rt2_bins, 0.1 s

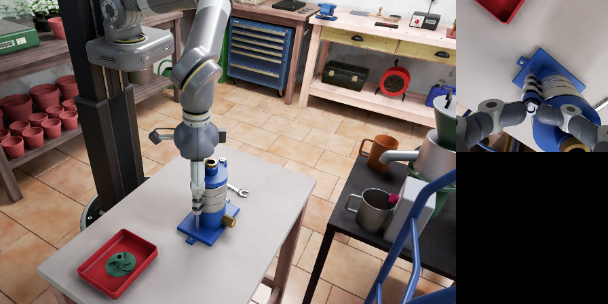R 584 -417 185, 0 0 -100, -52 85 0, 10, tips 0 -18 157, 30 117 163, 0 14 159, -30 115 164. Camera 890 -948 713, -32 75 -58, 90 42 5

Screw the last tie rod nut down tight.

0 128 128 128 128 128 133 238 128 126 128 128 128 128 128 130 128 128 128 128
